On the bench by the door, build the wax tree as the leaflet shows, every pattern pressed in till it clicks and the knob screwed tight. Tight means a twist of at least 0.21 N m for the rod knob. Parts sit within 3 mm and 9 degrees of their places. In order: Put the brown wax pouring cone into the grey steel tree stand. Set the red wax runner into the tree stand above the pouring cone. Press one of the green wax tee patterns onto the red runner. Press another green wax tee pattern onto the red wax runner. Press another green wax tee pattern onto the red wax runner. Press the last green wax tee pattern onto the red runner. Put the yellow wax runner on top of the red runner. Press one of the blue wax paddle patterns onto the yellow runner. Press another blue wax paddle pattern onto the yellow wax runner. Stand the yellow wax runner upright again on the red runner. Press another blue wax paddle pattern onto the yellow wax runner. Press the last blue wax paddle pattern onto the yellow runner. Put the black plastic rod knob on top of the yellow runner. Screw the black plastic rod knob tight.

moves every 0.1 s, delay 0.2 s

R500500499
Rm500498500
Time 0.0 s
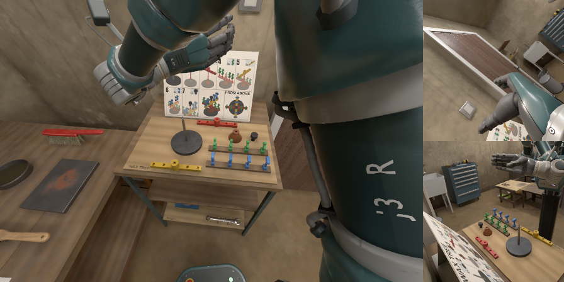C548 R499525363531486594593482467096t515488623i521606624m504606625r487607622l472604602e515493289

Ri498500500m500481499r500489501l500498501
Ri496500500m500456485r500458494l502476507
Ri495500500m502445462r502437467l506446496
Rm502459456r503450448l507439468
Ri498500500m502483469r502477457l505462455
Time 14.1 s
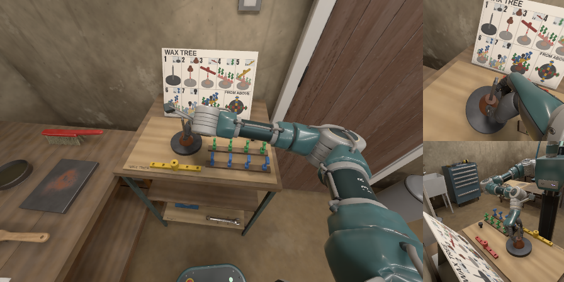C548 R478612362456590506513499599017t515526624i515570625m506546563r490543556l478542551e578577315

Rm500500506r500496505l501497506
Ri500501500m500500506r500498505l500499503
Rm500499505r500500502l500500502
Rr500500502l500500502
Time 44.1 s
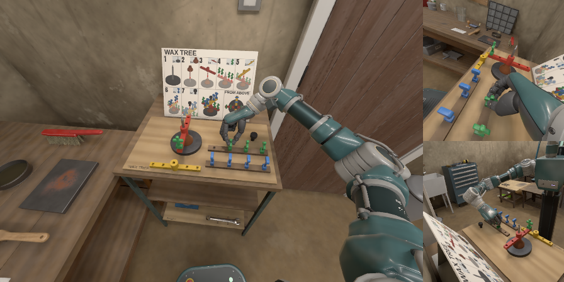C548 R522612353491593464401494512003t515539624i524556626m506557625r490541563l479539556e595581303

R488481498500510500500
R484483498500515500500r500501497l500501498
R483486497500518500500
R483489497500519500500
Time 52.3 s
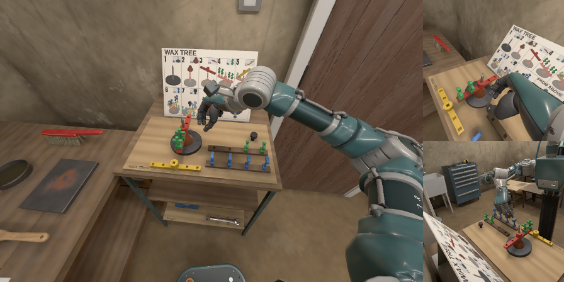C548 R498590352464592487457495590018t515531625i524564625m507563626r490540566l478539560e599572303

R521505500500480500500
R522506500500480500500
R522506500501480500500
R522506499501479500500
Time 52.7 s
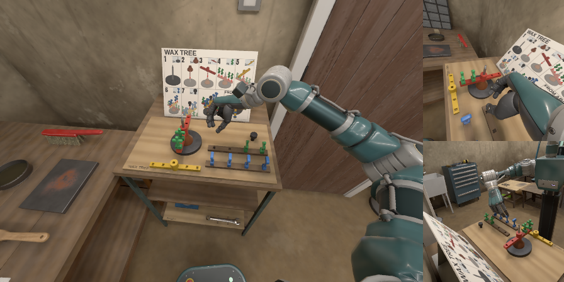C548 R508592352468592478434495575018t515531625i524564625m507563626r490540566l478539560e604573298

R522507499500479500500
R522507499500480500500
R522508499500480499500
R522508499501480499500
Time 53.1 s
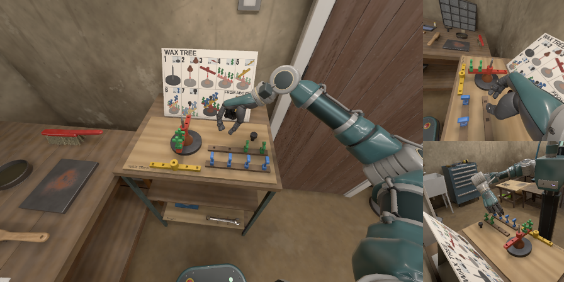C548 R517594352475593471415494553018t515531625i524564625m507563626r490540566l478539560e604575297

R523509499501479500500e495500505
R524510499501480500500
R523511499500485500500
R521512499500490499500
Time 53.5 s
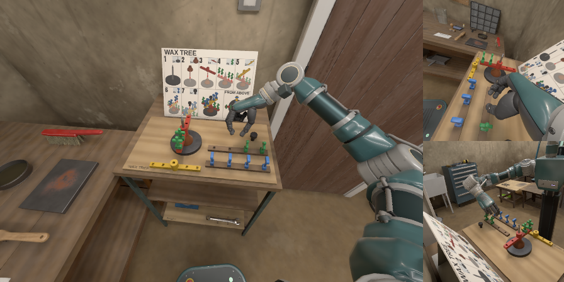C548 R527598351484593466404494528018t515531625i524564625m507563626r490540566l478539560e603576298

R515511498500495499500
R508508499
R502504499
R500502499
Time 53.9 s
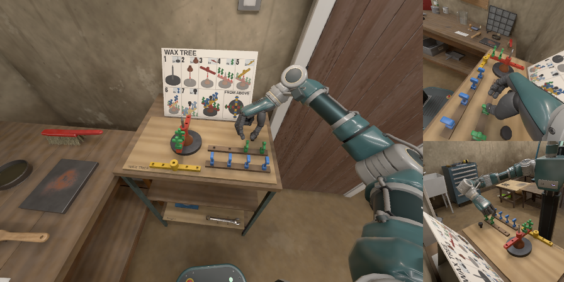C548 R536603351490593464401494512018t515531625i524564625m507563626r490540566l478539560e602577298

hold
hold
hold
R499507499
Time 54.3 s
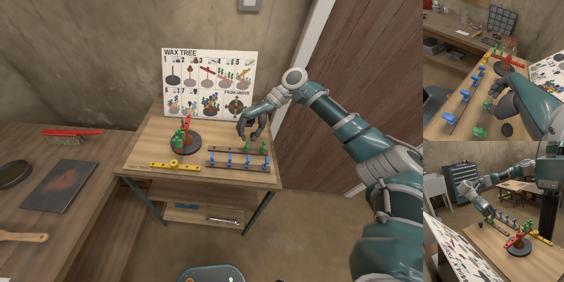C548 R537604351490593464401494512018t515531625i524564625m507563626r490540566l478539560e602577298

R499516499t500503500i500497500m500497500
R499521499t500505499i499498499m499497499
R499519499t500502500i500498500m500498500
R499512499i500499500m500499500
hold
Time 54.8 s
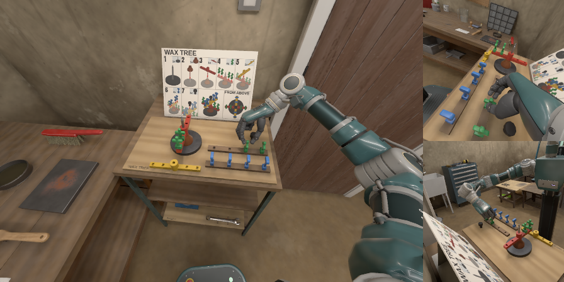C548 R537609351490593464401494512013t515533624i524562625m507561625r490540566l478539560e602579297

R499499499501500500500
Rt500503500i500497500m500497500
Rt500505500i500495500m500495500
Rt500505500i500495500m500495500
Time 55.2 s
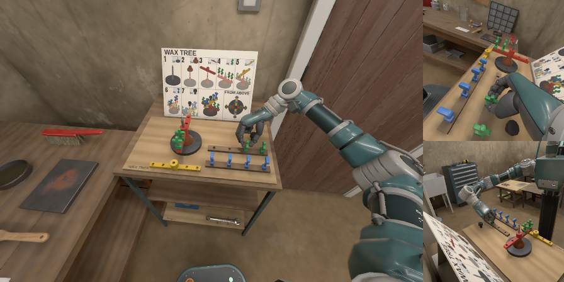C548 R537612351490593465401494512012t515533625i524561625m507560625r490540566l478539560e602580297

Rt500505500i500495500m500495500
Rt500505498i499498499m500498499
Rt501513495i498495498m499495497r500500498l501500498
Rt502520492i498492496m499491495r500500497
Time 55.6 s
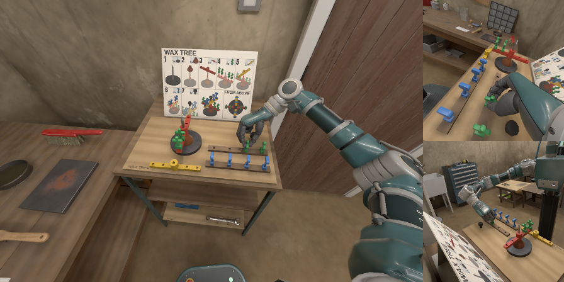C548 R537612351490593465401494512005t515536625i524557626m507556626r490540566l478539560e602580297

Rt503522491i498490496m499490495l501501497
Ri498489496m499489495r500500497
R499493499i498490496r500500497l501501497
R498485499500501500500t502520492
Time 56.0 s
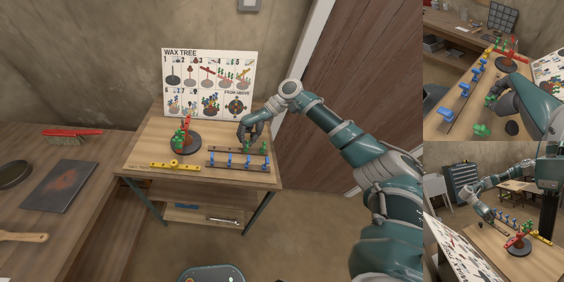C548 R537612351490593465401494512003t515538624i524556625m506556625r490540563l479539557e602580297

R491480502500505500500r500500497l500500498
R484480505500510500500l500500498
R479484507500515500500r500501497l500500498e501494501
R478486507500519500500e503494499
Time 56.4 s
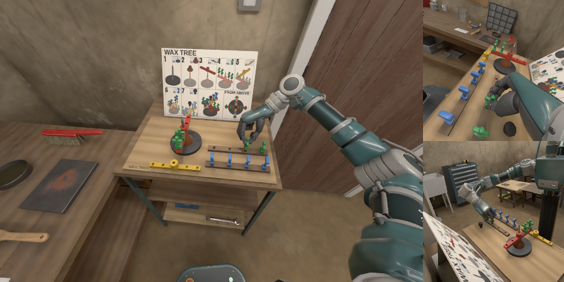C548 R536608352489593465401494514003t515538624i524556625m506555625r490540560l479540554e602579297

R478488506500520500500r500501498l500501498e504496497
R478490506500521500500e503497498
R477491506500521500500e503497498
R477491507500520501500r500501499l500501499e502495500
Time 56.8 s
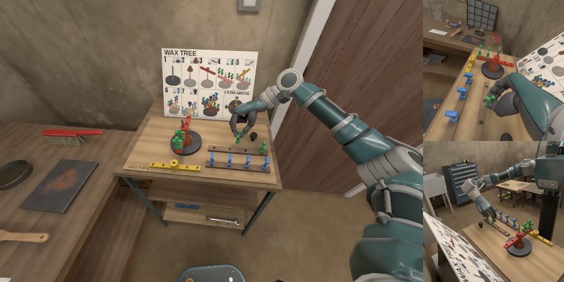C548 R527602355481593468407494537003t515538624i524556625m506555625r490541557l478540552e603577297

R477491507500520501500e500495502
R477491507500521500500e498497503
R476492506500521500500e497497504
R476492506501520500500
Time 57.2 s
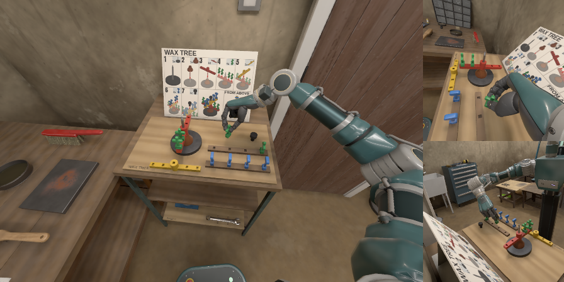C548 R518599359473593474422494562003t515538624i524556625m506555625r490542556l478542551e604575297

R476492506500520500500
R476492506500521501500
R475493506500521501500
R476494506500521500500
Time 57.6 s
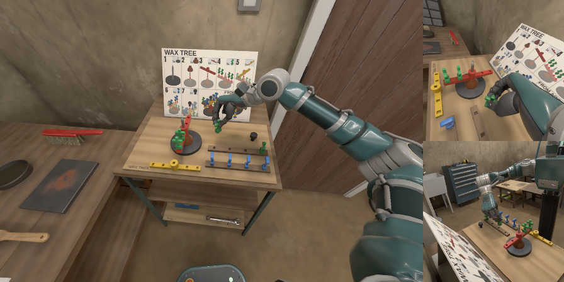C548 R509596362467593483442494581003t515538624i524556625m506555625r490542556l478542551e601573300

R475494506500520500500
R475495507500520500500
R474495507500521500500
R474496507500521500500
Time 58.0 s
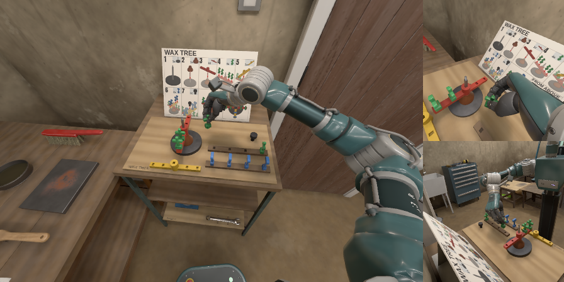C548 R499593365462592493467494594003t515538624i524556625m506555625r490542556l478542551e595573306

R473496506500520500500
R473498507500520500500
R473500507500516500500
R475503507500511499500
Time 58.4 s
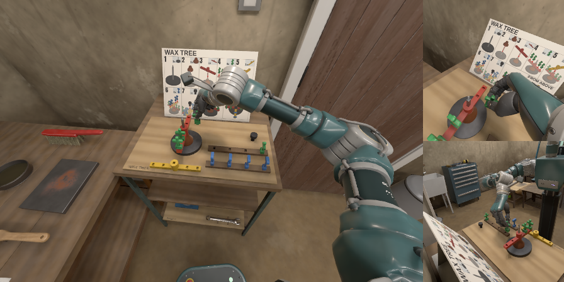C548 R489592369461592503495495600003t515538624i524556625m506555625r490542556l478542551e584573313

R483504505500506499500
R491505502e492500503
R497504500e498498501
R499502499
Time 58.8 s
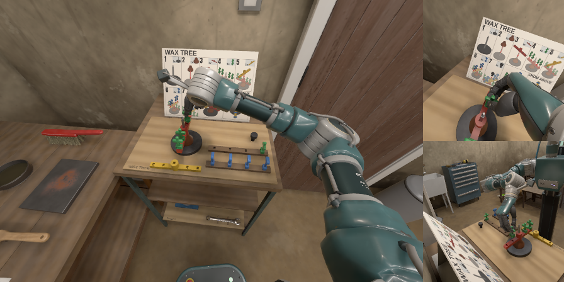C548 R480593372463592509512495599003t515538624i524556625m506555625r490542556l478542551e572573319

hold
hold
hold
hold
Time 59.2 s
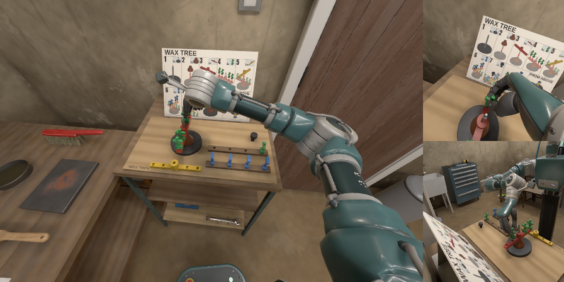C548 R479594373463592510513495599003t515538624i524556625m506555625r490542556l478542551e572573319

hold
R497501500501499499500
R496502500502498497500
R496503500
R498502500
R499503500
R499503500
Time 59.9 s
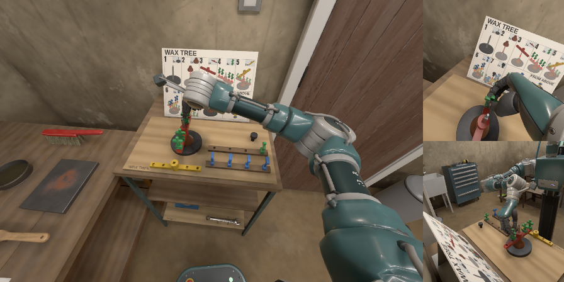C548 R479595373465593511511493599003t515538624i524556625m506555625r490542556l478542551e571572319

R499504500
R499504499
hold
hold
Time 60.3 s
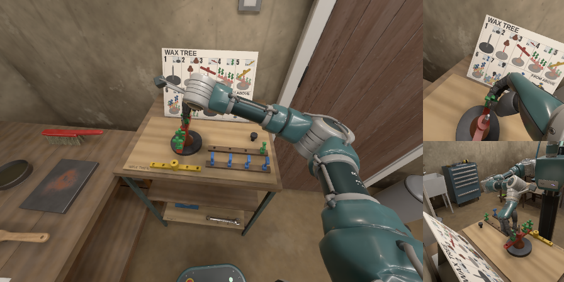C548 R478596373465593511511493599003t515538624i524556625m506555625r490542556l478542551e571573319

hold
R499501499t501520492m500489494r500501500
R499503499
R499504499
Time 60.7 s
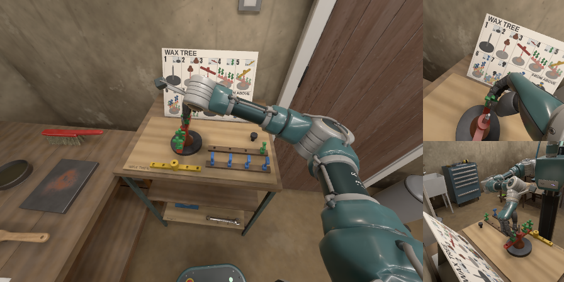C548 R479597373465593511511493599003t515538624i524556625m506555625r490542556l478542551e571574319

R499503498
R499504498
hold
R499502499
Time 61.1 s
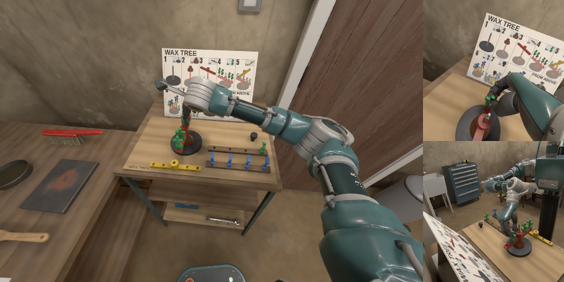C548 R478598373465593511511493599003t515538624i524556625m508555625r490543556l478542551e571574319

R499500498
R499498498
R499497498
hold
R499498499
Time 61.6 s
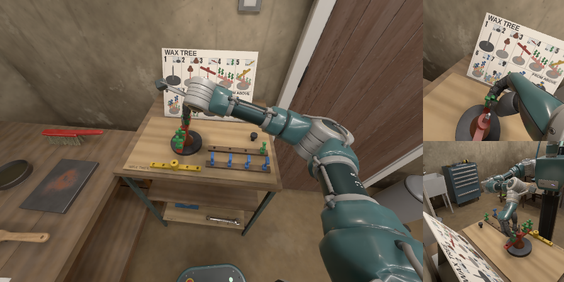C548 R479598373465593511511493599003t515538624i524556625m508555625r490543556l478542551e571574319

hold
hold
hold
R499499499t501510496i499495498m499494497
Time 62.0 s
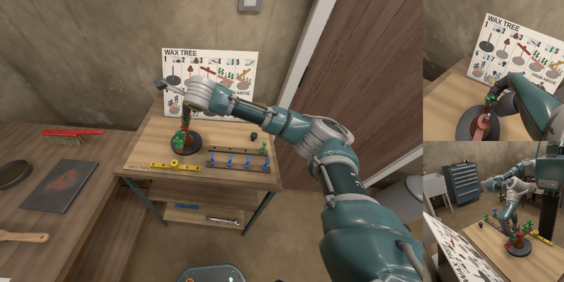C548 R479597373465593511511493599003t515538624i524556625m508555625r490543556l478542551e571574319

Rt500501500i500500501m500499500
Rt500499500i500501500m500501500
Rt500499500i500502500m500502500
Rt500499499i500502499m500502499
Rt500498500i500503500m500503500
Rt500496500i500504500m500505500r500499502l500499503
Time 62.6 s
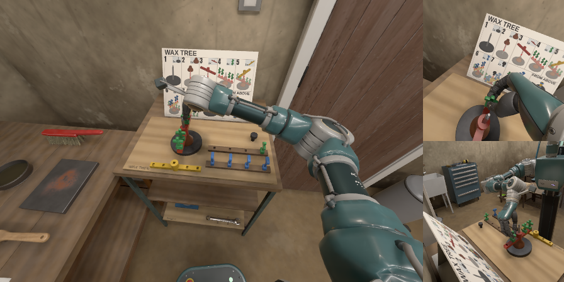C548 R479597373465593511511493599007t515535624i524558625m508558625r490543556l478542551e571574319

Rm499504500r500498506
Rr500499505l501498506
Ri500501500r500499503l500499504
R499494499m499500500r500500502l500500503
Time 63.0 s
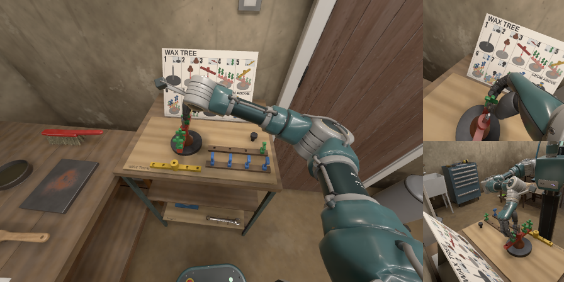C548 R479597373465593511511493599015t515532624i524561625m507562625r490541560l478541553e571574319

R499485499r500500502l500500502
R502477498500499500500t500499500i500501500m499501500r500500502
R507475495500498500500m500501500r500500502
R515480494500494500500r500500502l501500501
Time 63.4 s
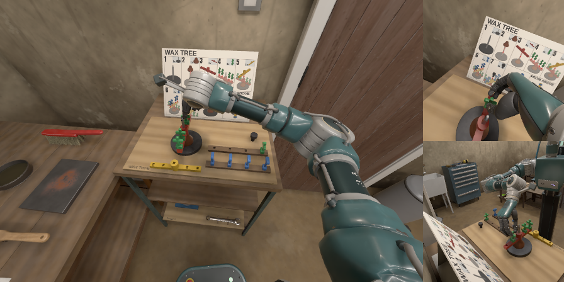C548 R479593373465593511511493599016t515532624i524562625m506563625r490541563l478540558e570573319

R522490492500487500500
R526499492500482500500r500499501e536500484
R527502491500481500500r500499501l500499501e536500482
R526503491500481500500
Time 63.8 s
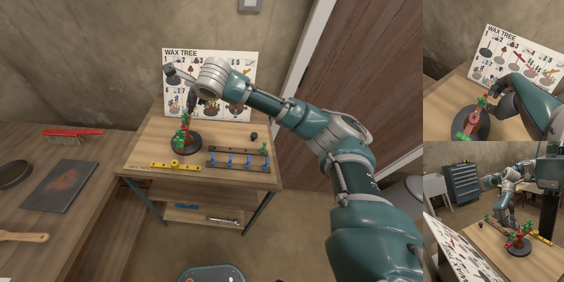C548 R486587371464593506499493600018t515531624i524563625m506563625r490541565l479540559e577570317

R526503491500480500500
R527503491500480500500
R528504491499480500500
R528505491499481500500
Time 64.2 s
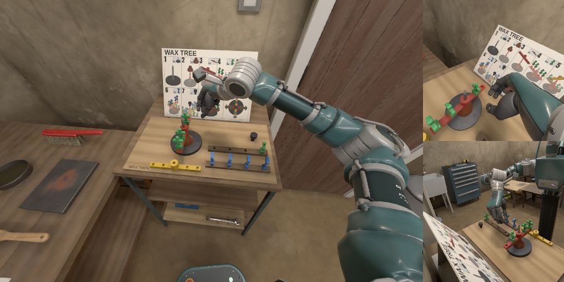C548 R496589368464593497472493596017t515531624i524563625m506563625r490540566l479539560e590570310

R527505491500481500500
R527505491500480500500
R527504491500480500500
R528505491500480500500
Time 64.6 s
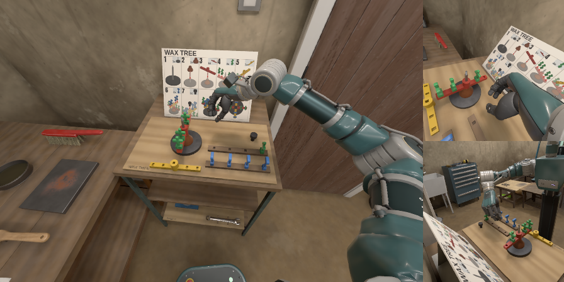C548 R508591364466593487447493585017t515531624i524563625m506563625r490540566l479539560e600571302

R527506490500481500500
R528507490500481499500
R527507490500480499500
R528507490499480500500
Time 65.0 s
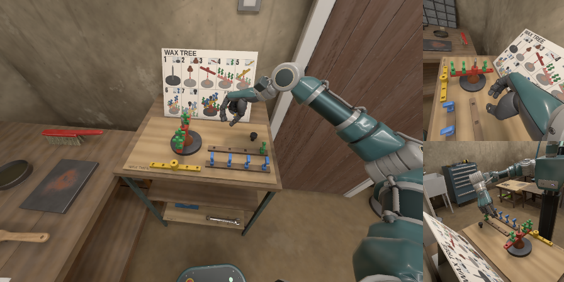C548 R519593360471593478427493568017t515531624i524563625m506563625r490540566l479539560e604573297

R528507490499480500500
R529507490500480499500e502499498
R529508490500480499500
R529509489500481499500
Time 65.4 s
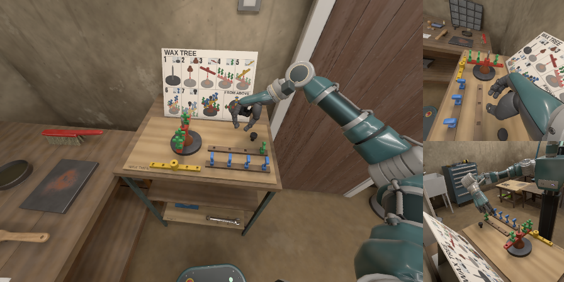C548 R531596356478593471411493545017t515531624i524563625m506563625r490540566l479539560e606574295

R529510489500481500500
R529511489500484500500
R527512490499489500500
R522512491499494499500
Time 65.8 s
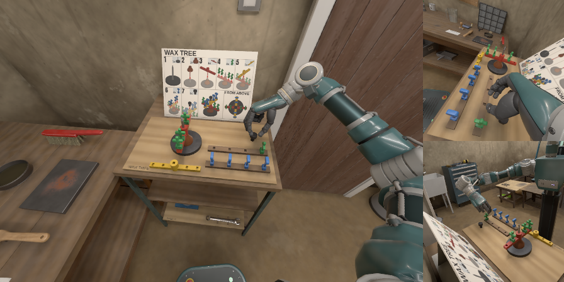C548 R544600352487593466402494520017t515531624i524563625m506563625r490540566l479539560e607575294

R513509494500497499500
R505505496
R500502498
hold
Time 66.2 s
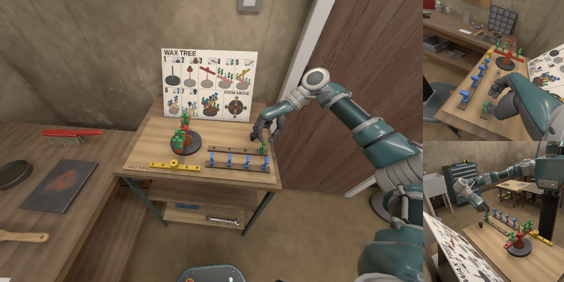C548 R552604350490593465401494512017t515531624i524563625m506563625r490540566l479539560e608575292

R499500499
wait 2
R499507500
R499514500499501500500t500502500i500498500m500498500
R499519500t501503500i500499500m500499500
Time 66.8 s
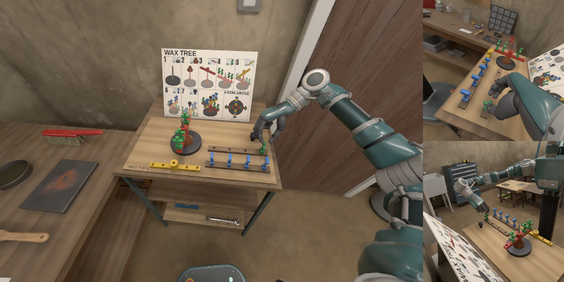C548 R552605349490593465401494512017t515531624i524563625m506563625r490540566l479539560e609576291

R499517500t501510498i499496499m500496499r500501498l500501498
R499510499t500501500i500499500m500499500r499500500l501500500
Rt501506498i500496499m500496499r500500499l500500499
Rt500496501i500500501m500500501r500500501l500500501
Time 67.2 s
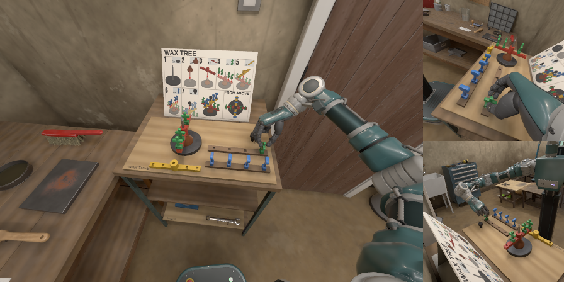C548 R552611350490593464401494513012t515535624i524561625m506562625r490540565l478539559e608578291

R499499499t500501500i500501500m500499500
R499500499t501508498i499497499m500496499r500500499l500500499
Rt502518494i499492497m499492496r500500497l501500497
Rt499496501i500502501m500501501r500500501l501500500
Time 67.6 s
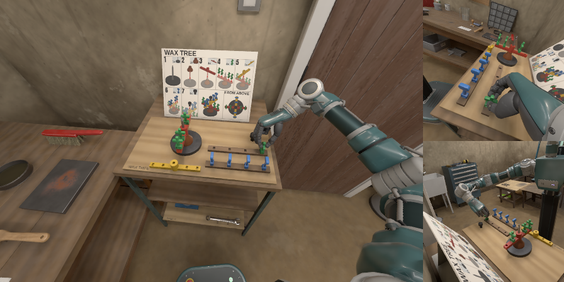C548 R552612350490593464401494513009t515536624i523560625m506560625r490540566l478539559e608578291

Rt500502499i500499499m500498499r500500501
Rt500510496i499494498m500494498r500501499l500500499
R499498499t502518493i499491497m499491496r500500497
R499492499
